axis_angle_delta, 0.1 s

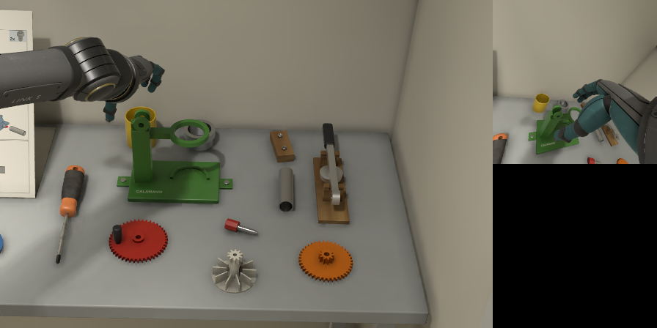R 539 -268 208, 34 15 -93, 77 -61 18, 68, tips 12 -1 105, 18 80 106, 3 80 105. Base. Camera -448 -408 911, 77 -3 -64, -1 -100 4

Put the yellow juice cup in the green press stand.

position: 4.1 0.2 -2.6; rotation: 0.31 -0.40 -0.86 11.6; gripper: 7.0; thumb: 0.0 -0.1 0.0; index: 0.0 0.0 0.0; middle: 0.0 0.0 0.0
base: 0.0 0.0 0.0
